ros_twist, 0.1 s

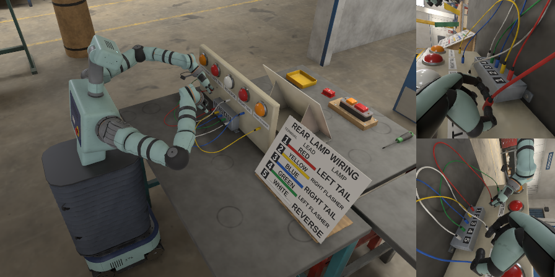R 518 -225 198, 54 -20 -82, 36 93 0, 14, tips 14 21 90, 14 58 91, 6 37 62. L 669 26 118, 57 1 -82, -1 100 0, 1, tips 13 -29 90, 20 -47 91, 6 -38 53. Base. Camera -65 -1341 1089, 35 68 -65, 88 -47 -1

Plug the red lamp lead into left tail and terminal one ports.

right_twist: {linear: {x: 0.002, y: -0.006, z: -0.002}, angular: {x: 0.00, y: -0.03, z: -0.05}}
right_gripper: {position: 0.013}
right_thumb: {thumb_x: 0.000, thumb_y: 0.000, thumb_z: 0.000}
right_index: {index_x: 0.000, index_y: 0.000, index_z: 0.000}
right_middle: {middle_x: 0.000, middle_y: 0.000, middle_z: 0.000}
left_twist: {linear: {x: 0.000, y: 0.000, z: 0.000}, angular: {x: 0.00, y: 0.00, z: 0.00}}
left_gripper: {position: 0.000}
left_thumb: {thumb_x: 0.000, thumb_y: 0.000, thumb_z: 0.000}
left_index: {index_x: 0.000, index_y: 0.000, index_z: 0.000}
left_middle: {middle_x: 0.000, middle_y: 0.000, middle_z: 0.000}
cmd_vel: {linear: {x: 0.000, y: 0.000}, angular: {z: 0.00}}
